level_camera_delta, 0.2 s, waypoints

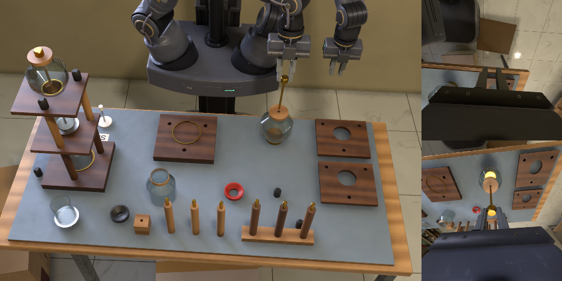R 203 982 960, -1 97 -24, 100 0 -7, 21. L 399 1123 1121, 0 100 0, 100 0 -7, 18. Base. Camera 1280, 0 80 60, 100 0 0

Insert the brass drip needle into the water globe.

R499506499500500500479 B500500500
